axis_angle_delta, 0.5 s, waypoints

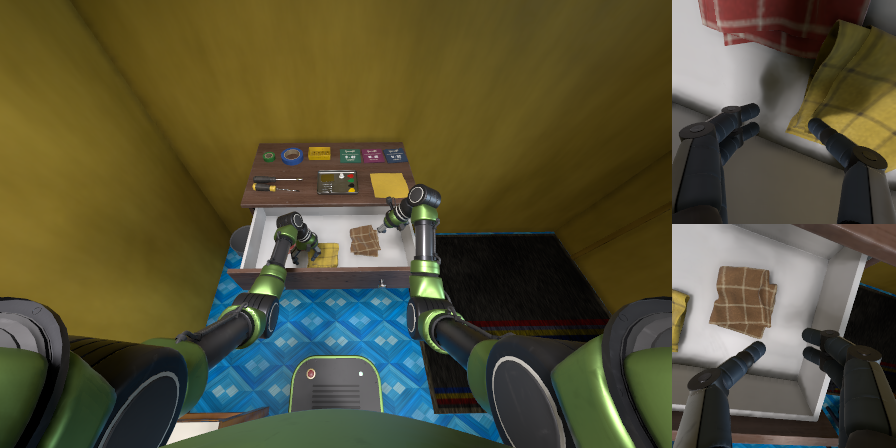R 615 -221 184, 30 -7 -95, 33 -93 17, 40, tips 0 -29 146, 12 28 146, -12 28 146. L 554 136 29, -21 16 -96, 22 -95 -21, 53, tips 0 36 145, 12 -35 147, -12 -35 147. Base. Head 0 54. Camera 108 0 921, 58 0 -81, 0 -100 0

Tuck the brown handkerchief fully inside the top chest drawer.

right position: 0.0 0.0 0.0; gripper: 4.0; thumb: 0.0 0.0 -0.1; index: 0.0 0.1 0.0; middle: 0.0 0.0 0.0
left position: -0.3 0.6 0.4; rotation: 0.33 -0.84 -0.42 4.6; gripper: 5.3; thumb: 0.0 0.0 0.0; index: 0.0 -0.1 0.0; middle: 0.0 0.0 0.0
base: 0.0 0.0 0.0
